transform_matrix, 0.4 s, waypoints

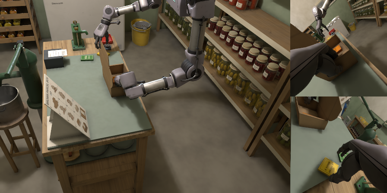R 393 -353 892, 0 0 -100, 69 73 0, 74, tips 15 2 124, 25 91 126, 5 91 126, -11 40 66, -27 38 59. L 326 100 854, 1 -17 -99, -5 98 -17, 4, tips 15 -41 123, 22 -61 124, 5 -61 124, -12 -43 55, -28 -40 51. Base. Camera 518 1134 1726, -22 -72 -66, -97 24 6
right matrix: -0.726 0.687 0.002 0.393 0.687 0.726 0.000 -0.353 -0.001 0.001 -1.000 0.892; gripper: 0.074; thumb: 0.015 0.002 0.124; index: 0.025 0.091 0.126; middle: 0.005 0.091 0.126; ring: -0.011 0.040 0.066; little: -0.027 0.038 0.059
left matrix: -0.999 -0.053 0.010 0.326 -0.054 0.985 -0.166 0.100 -0.001 -0.167 -0.986 0.854; gripper: 0.004; thumb: 0.015 -0.041 0.123; index: 0.022 -0.061 0.124; middle: 0.005 -0.061 0.124; ring: -0.012 -0.043 0.055; little: -0.028 -0.040 0.051
base: 0.000 0.000 0.000

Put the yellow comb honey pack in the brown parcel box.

right matrix: -0.726 0.687 0.001 0.392 0.687 0.726 0.001 -0.352 0.000 0.001 -1.000 0.859; thumb: 0.015 0.003 0.124; index: 0.024 0.092 0.126
left matrix: -0.999 -0.053 0.010 0.326 -0.054 0.984 -0.167 0.100 -0.001 -0.168 -0.986 0.854; gripper: 0.000; thumb: 0.017 -0.055 0.117; index: 0.021 -0.052 0.122; middle: 0.005 -0.053 0.120
